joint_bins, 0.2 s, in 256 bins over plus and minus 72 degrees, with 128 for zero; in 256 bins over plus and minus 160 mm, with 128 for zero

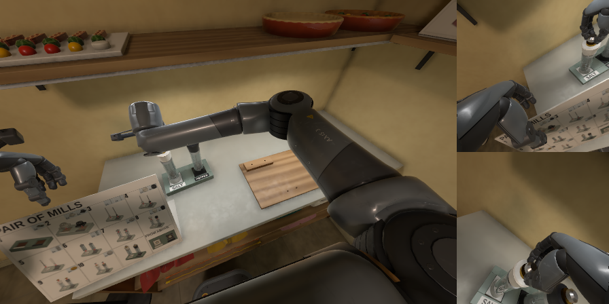R joints 87 27 -83 92 51 -73 86, 607 117 264, 0 0 -100, 99 10 1, 18, tips 16 29 124, 25 64 125, 6 63 124, -13 41 58. L joints 58 115 -56 114 -79 71 -145, 433 355 337, -34 -8 -94, -90 -26 35, 59, tips 17 -9 124, 27 -85 125, 6 -85 125, -16 -85 121. Torso joints 779. Base. Head -16 47. Camera 127 -23 683, 66 -19 -73, -28 -96 0

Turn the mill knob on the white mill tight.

130 113 130 113 132 102 160 8 128 128 128 128 128 128 128 128 128 128 129 127 128 128 128 128 128 128 128 159 128 128 128 128 128 128 128 128 128 128 128 128 128 128 128 128 128 128
